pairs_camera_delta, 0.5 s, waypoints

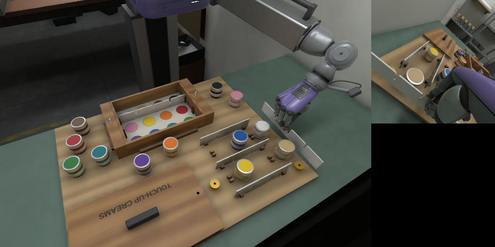R 314 3 669, 0 66 75, -89 34 -30, 0, tips 15 40 122, 23 55 121, 6 54 123, -8 30 72, -17 31 63. Base. Camera 1384, 0 -66 -75

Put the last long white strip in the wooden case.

position x=-70 y=-47 z=-38 rotation rx=+0.1 ry=-9.6 rz=-10.8 grip=+1 thumb thumb_x=+1 thumb_y=+9 thumb_z=-4 index index_x=-1 index_y=-3 index_z=-1 middle middle_x=+0 middle_y=-3 middle_z=-1 ring ring_x=+0 ring_y=-1 ring_z=-6 little little_x=+1 little_y=+0 little_z=-4 | base forward=+0 left=+0 turn_left=+0.0
